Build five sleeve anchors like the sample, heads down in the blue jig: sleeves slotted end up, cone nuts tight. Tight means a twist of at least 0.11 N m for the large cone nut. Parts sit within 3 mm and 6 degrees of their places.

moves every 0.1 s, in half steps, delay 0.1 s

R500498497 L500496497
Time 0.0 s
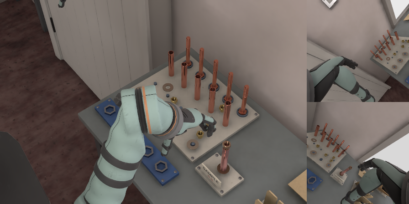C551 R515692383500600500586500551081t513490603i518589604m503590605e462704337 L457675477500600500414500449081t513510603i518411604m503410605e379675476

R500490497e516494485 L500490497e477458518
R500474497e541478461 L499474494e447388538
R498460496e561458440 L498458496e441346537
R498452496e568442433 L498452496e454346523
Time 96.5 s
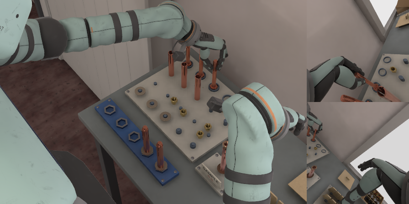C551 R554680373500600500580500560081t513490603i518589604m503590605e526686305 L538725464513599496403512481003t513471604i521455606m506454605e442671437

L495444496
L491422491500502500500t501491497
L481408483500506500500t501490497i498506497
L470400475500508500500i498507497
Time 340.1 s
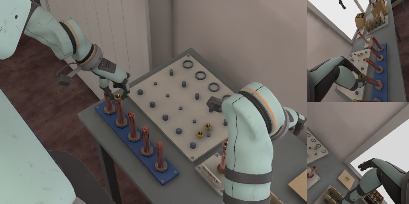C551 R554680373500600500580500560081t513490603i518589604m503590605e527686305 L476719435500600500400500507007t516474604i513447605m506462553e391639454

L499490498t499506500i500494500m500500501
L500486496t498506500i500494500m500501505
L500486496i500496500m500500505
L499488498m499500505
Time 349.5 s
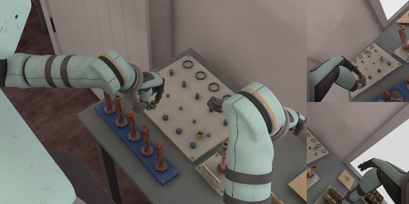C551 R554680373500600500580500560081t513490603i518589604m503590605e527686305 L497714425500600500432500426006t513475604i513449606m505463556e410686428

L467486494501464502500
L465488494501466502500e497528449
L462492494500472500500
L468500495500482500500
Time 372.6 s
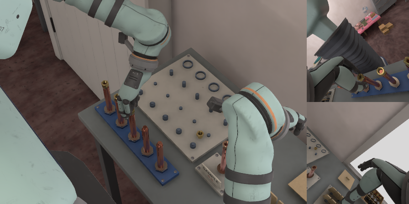C551 R554680373500600500580500560081t513490603i518589604m503590605e527686305 L484718424499600500538500593016t513481605i512440606m505464561e435641455

L496498497501398497500
L497498499501400497500e427484509
L498498497499400498500
L498498497500406500500
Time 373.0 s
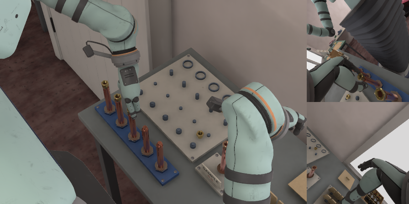C551 R554680373500600500580500560081t513490603i518589604m503590605e527686305 L484718424499600500462499592016t513481605i512440606m505464562e418639458

L496498497502418499500
L497496495501424497500e472486500
L500496491499426498500e448532490
L500496491499424498500e437570478
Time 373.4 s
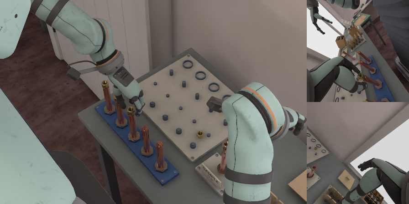C551 R554680373500600500580500560081t513490603i518589604m503590605e527686305 L484718424499600500415499552016t513481605i512440606m505464562e409634459

L499498498502418499500e442580470
L498498501502408499500
L501496502502398499500
L503496501503396498500
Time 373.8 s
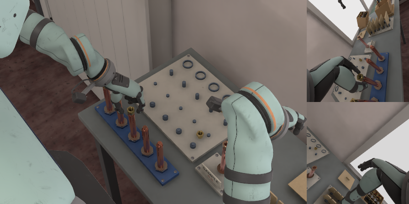C551 R554680373500600500580500560081t513490603i518589604m503590605e527686305 L484718423499600499401499490016t513481605i512440606m505464562e398650453

L502496499504396500500
L499496498503396501500
L498496497503404501500
L498498497503424501500e541590417
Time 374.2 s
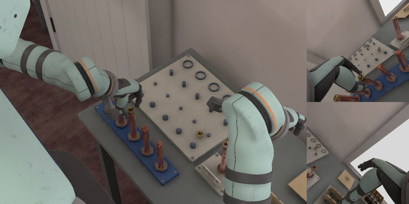C551 R554680373500600500580500560081t513490603i518589604m503590605e527686305 L484717424500600499436499423016t513481605i512440606m505464562e400673441

L498498497504448503500
L498498497502468503500
L498498497501484502500
hold
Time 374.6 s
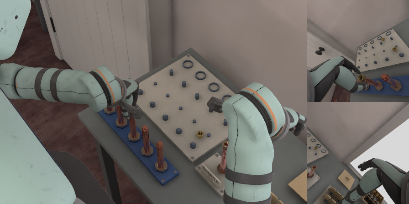C551 R554680372500600500580500560081t513490603i518589604m503590605e527686305 L484717424500600499467499406016t513481605i512440606m505464562e407688426

hold
Lt500498500i500504500
L499498498t500494500i501508500
L499498498500504500500
Lt500495500i501508500
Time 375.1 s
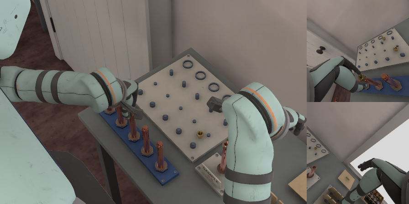C551 R554680373500600500580500560081t513490603i518589604m503590605e527686305 L484718424500600500468500405013t513479605i513443606m505464562e407689424

L499498498500504500500t500495500i501508500
L499498498500504500500t500497500i500503499
L497498499500508500500t500496499i500506498
L497498499500516500500t501491497i501509496m500500498
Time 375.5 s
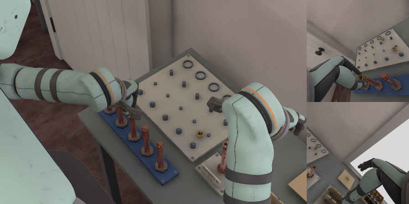C551 R554680373500600500580500560081t513490603i518589604m503590605e527686305 L484718424500600500465500406006t513475605i513449607m505463562e406688426

L499498498502536499500t501488496i502512496m500500497e484450557
L499498498500560500500
L499498498498584501500t500488496i502513496m500500497
L499498498498600501500m500500497
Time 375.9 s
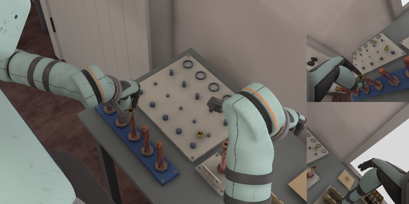C551 R554680373500600500580500560081t513490603i518589604m503590605e527686305 L484718424500600501441500419005t514474604i513449606m505463560e403677437

L497498499500608500500t500489497
L498498497498610501500
L498498497498610501500m500500497
L499498498497606499500
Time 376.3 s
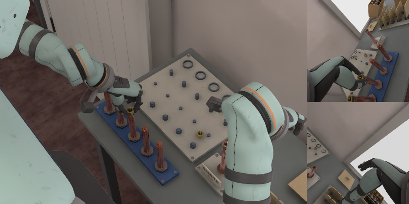C551 R554680373500600500580500560081t513490603i518589604m503590605e527686305 L484718423499600501401499485005t513474604i513450606m505463557e397654451

L500496500497592499500e564398537
L501496502497576499500m500500498
L501498506500570500500e550464511
L501498502501582502500e530518500
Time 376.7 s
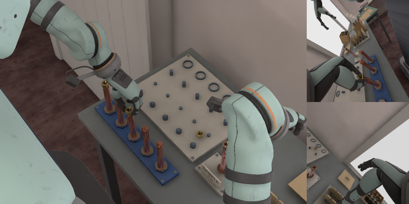C551 R554680373500600500580500560081t513490603i518589604m503590605e527686305 L484718423500600501415499552005t513474604i513450606m505463555e409634459

L500496496498600501500
L499496494496610500500
L500498496498610501500
L503498496500610500500e587516488
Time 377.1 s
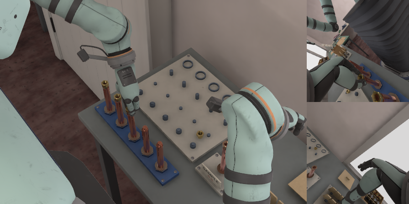C551 R554680373500600500580500560081t513490603i518589604m503590605e527686305 L484718424500600501469500595005t513474605i513450606m505463554e417639458

L503496496501612502500
L500496496501610502500
L500498496501610502500
L499498498503610501500
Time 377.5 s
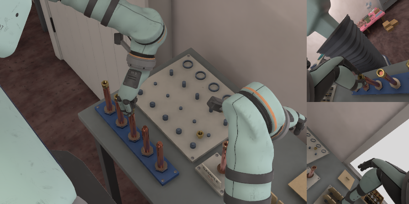C551 R554680373500600500580500560081t513490603i518589604m503590605e527686305 L484718424501600499549500587005t513474605i513450606m505463554e435642455

L499498498503610501500e569494475
L499498498503610501500
L500498500503612501500
L500496500503610501500e534496483
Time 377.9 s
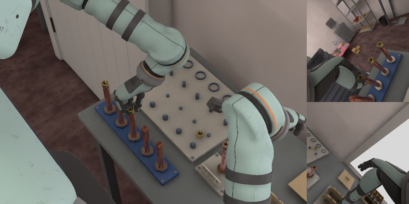C551 R554680372500600500580500560081t513490603i518589604m503590605e527686305 L484718423500600499597500522005t513474605i513450606m505463554e448641450

L499498498503610501500
L499498498502608499500t499488497m500499499
L499498498500604500500
L499498498500570500500
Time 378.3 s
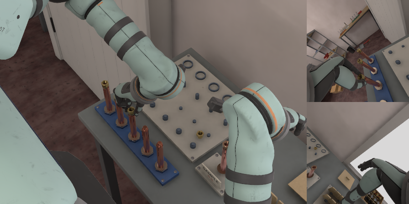C551 R554680372500600500580500560081t513490603i518589604m503590605e527686305 L484718424500600500582500442005t513474605i513450606m505463553e452642448

L499498498502528499500
hold
hold
hold
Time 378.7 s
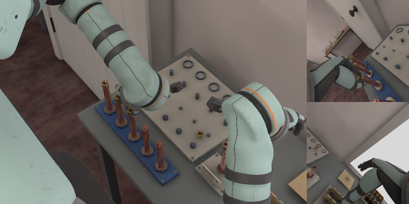C551 R554680373500600500580500560081t513490603i518589604m503590605e527686305 L484718424500600500559500419006t512474605i513450606m505462553e450644449

hold
L497498499500496500500t500493498i501508497
L497498499500494500500t500499500i500501500
L499496498500486500500t500501500i500499500
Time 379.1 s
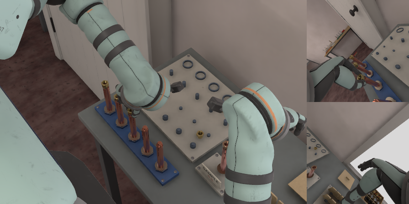C551 R554680372500600500580500560081t513490603i518589604m503590605e527686305 L484718424500600500560500420006t512474605i513450606m505462553e451643449

L499498498500474500500t500502500i500499500
L499498498500452500500t500502500i500498500
L497498499500430500500t501503500i500498500
L497496499500414500500t501507500i500491499m500501502
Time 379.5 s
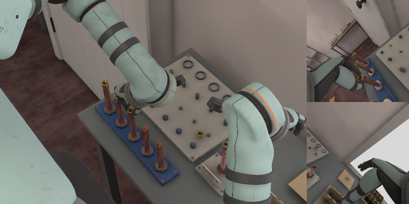C551 R554680373500600500580500560081t513490603i518589604m503590605e527686305 L484718424500600500576500435009t511477605i513448606m505462553e452642448

L499496498500404500500t501506500i500493499m500501503
L499496498500400500500t501503499i500495499m500501506
L499496498500398500500t501499500m500501506
L497498499499400498500t500498500m500500506
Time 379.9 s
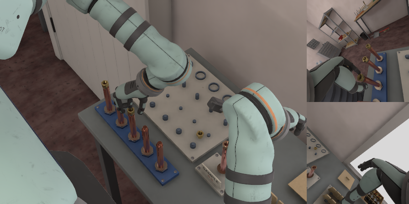C551 R554680372500600500580500560081t513490603i518589604m503590605e527686305 L484718424500600501600500500018t512482605i513441605m505463556e452640449

L497498499499400498500t500499500
L497496499500400500500m500500502
L497496499500400500500m500500501
L497498499499400498500
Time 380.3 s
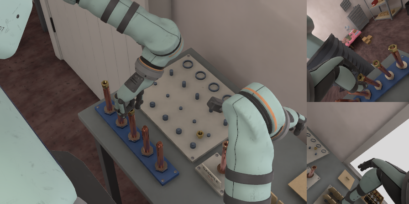C551 R554680373500600500580500560081t513490603i518589604m503590605e527686305 L484718424500600501571500570016t513481605i513440605m505463561e442640453

L497498499499398498500
L497498499499398498500m500500501
L498498497499400498500e424486512
L498496497501400497500
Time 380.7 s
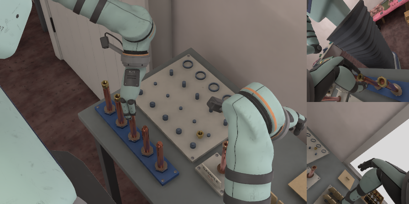C551 R554680373500600500580500560081t513490603i518589604m503590605e527686305 L484718424499600500501500600016t513481604i513440605m505464562e425640458

L498496497502402499500
L498498497501414497500
L498498497501428497500
L497496495499434498500e477490499
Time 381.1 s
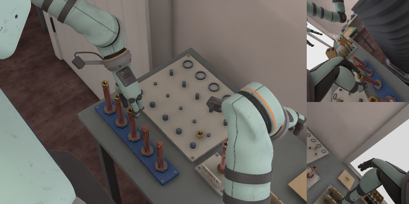C551 R554680373500600500580500560081t513490603i518589604m503590605e527686305 L484718424499600501434499575016t513481604i513440605m506464563e413634459

L500496491497432499500e450538489
L501496493500426500500e435574479
L497498499502418499500
L498498501502408499500
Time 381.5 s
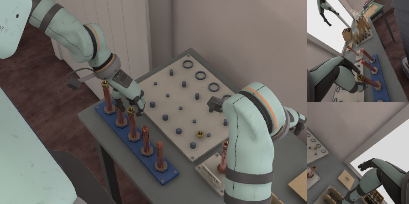C551 R554680373500600500580500560081t513490603i518589604m503590605e527686305 L484718423499600499405499532016t513481604i513440605m506464563e403640457

L503496501503400498500
L503496501503396498500
L502496499502396499500
L501496497503396501500
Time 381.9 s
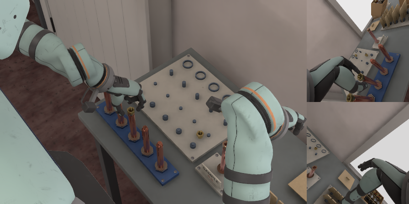C551 R554680373500600500580500560081t513490603i518589604m503590605e527686305 L484718424500600499408499461016t513481604i513440605m506464563e398660449

L498498497503404501500
L498498497503424501500
L498498497504448503500e531564432
L498498497504470503500
